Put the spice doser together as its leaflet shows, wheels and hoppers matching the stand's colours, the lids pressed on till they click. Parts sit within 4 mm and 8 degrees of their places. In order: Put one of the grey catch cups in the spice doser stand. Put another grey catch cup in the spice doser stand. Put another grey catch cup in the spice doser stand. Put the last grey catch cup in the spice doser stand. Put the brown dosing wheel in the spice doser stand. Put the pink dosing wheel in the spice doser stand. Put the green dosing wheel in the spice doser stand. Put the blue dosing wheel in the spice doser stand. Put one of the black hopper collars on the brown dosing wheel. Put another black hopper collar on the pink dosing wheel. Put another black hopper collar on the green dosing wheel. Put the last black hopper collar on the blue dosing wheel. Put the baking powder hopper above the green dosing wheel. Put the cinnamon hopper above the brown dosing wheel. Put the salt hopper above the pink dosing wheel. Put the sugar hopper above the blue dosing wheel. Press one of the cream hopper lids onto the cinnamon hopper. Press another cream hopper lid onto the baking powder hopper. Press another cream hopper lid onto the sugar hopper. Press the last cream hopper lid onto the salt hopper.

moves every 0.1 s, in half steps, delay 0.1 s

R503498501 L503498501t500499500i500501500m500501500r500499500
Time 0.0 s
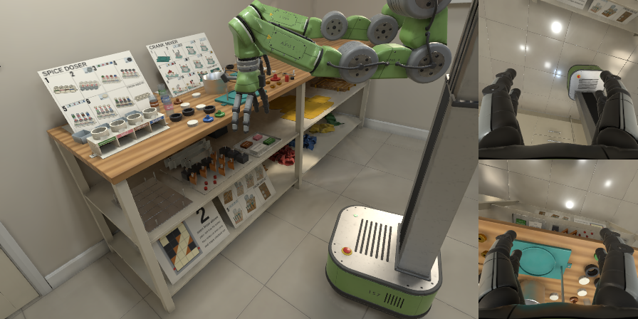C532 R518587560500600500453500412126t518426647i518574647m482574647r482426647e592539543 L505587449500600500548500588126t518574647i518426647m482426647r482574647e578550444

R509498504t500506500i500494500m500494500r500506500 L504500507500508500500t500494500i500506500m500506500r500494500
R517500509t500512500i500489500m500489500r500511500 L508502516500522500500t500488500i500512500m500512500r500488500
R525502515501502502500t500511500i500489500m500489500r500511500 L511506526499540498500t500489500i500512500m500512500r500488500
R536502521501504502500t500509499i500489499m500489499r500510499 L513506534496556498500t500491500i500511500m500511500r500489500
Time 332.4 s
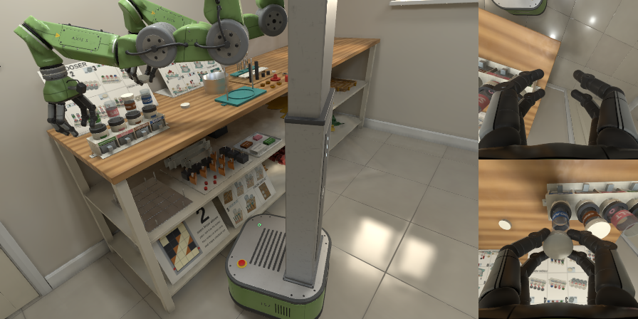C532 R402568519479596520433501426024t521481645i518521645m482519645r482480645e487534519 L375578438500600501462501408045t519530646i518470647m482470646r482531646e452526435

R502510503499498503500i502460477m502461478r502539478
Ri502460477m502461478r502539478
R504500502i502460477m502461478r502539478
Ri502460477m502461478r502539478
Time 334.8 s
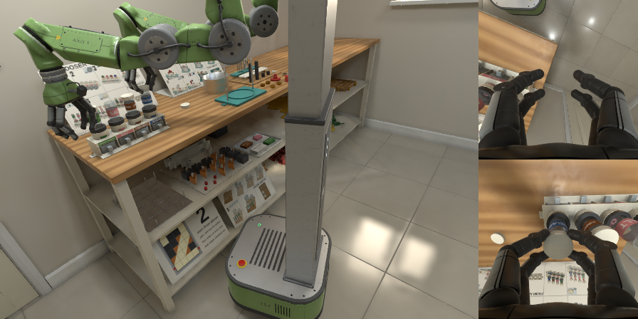C532 R400577521495600502433498425024t520481645i518521645m482520645r482480645e480533522 L376579436500600500462500407045t519530646i518470647m482470646r482531646e453527434

R504502500489500490500i504460477m504461478r504539479
Ri504460477m504461478r504539479
Ri504460477m504461478r504539479
Ri504460477m504461478r504539478
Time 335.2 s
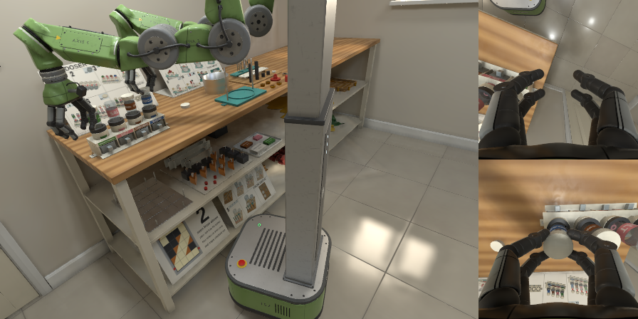C532 R401578520503600495433498426024t520480645i518521645m482520645r482480645e475530524 L376579436500600500462500407045t519530646i518470647m482470646r482531646e453527434

Ri504460477m504461478r504539478
Ri504460477m504461478r504539478
R502500503i504460477m504461478r504539479
R502498503i504460477m504461478r504539479
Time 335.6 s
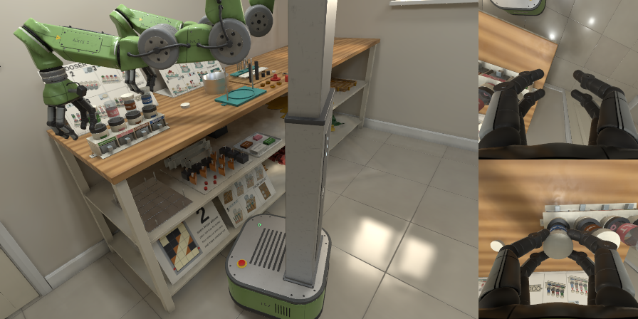C532 R401578520502600496433498426024t520480645i518521645m482520645r482480645e475530524 L376579436500600500462500407045t519530646i518470647m482470646r482531646e453527434

Ri504460476m504461478r504539478
Ri504460476m504461478r504539478
Ri504460476m504461478r504539478
R503500501i504460477m504461478r505539478
R503506501i504460477m505461478r505539478
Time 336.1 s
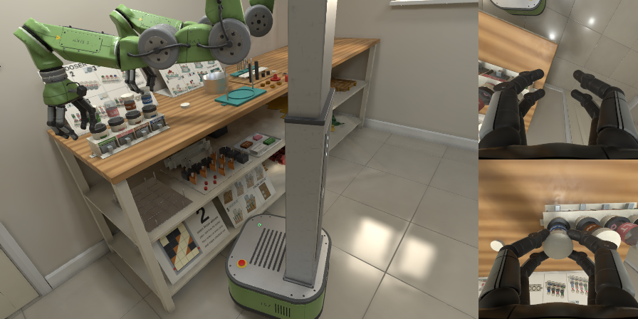C532 R401578521502600496433498426024t520480645i518521645m482520645r482480645e475530524 L376579436500600500462500407045t519530646i518470647m482470646r482531646e453527434

R504512500i505460477m505461478r505539478
R504516500i505460477m505461478r505539478
R505516501i505460477m505461478r505539479
R505516501i505460477m505462478r505539479
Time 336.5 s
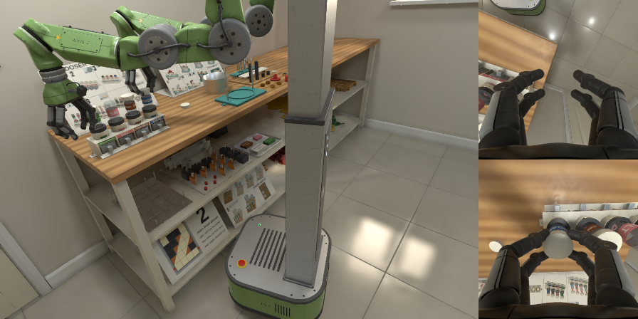C532 R401579520502600496433498426024t520480645i518521645m482520645r482480645e476531524 L376579436500600500462500407045t519530646i518470647m482470646r482531646e453527434

R505512501i505460477m505461478r505539479
R504496502i505460477m505461478r505538479
R504482502i505460477m505461478r505538479
R504480502i505460477m505461478r505539479
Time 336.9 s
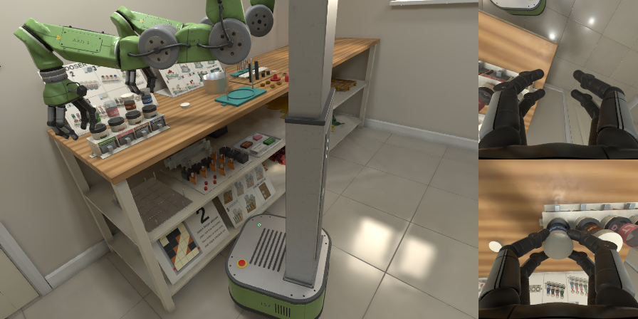C532 R401579520502600496433498426024t520480645i518521645m482520645r482480645e475531524 L376579436500600500462500407045t519530646i518470647m482470646r482531646e453527434

Ri505460477m505461478r505539479
R506494499i505460477m505461478r505539479
Ri505460476m505461478r505539478
Ri505460476m505461478r505539478
